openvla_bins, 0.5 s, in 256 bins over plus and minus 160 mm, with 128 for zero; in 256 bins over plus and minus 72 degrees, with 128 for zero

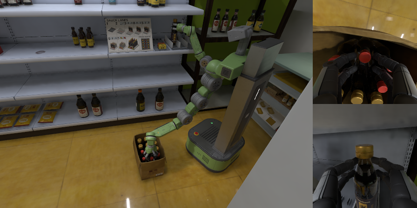R 183 -780 1659, -47 -54 70, 88 -26 40, 24, tips 18 -20 145, 18 21 145, -18 33 146, -18 -31 146. L -47 456 1455, -2 80 60, -92 22 -33, 38, tips 19 27 147, 18 -27 147, -18 -27 147, -18 27 147. Base. Camera 1489, 3 -80 -60

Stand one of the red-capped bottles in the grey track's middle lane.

112 85 185 128 128 128 20 128 128 128 128 128 128 128 128 128 128 128 128 128 128 128 128 128 128 77 128 128 128 128 128 128 128 128 128 128 128 128 128 128 128
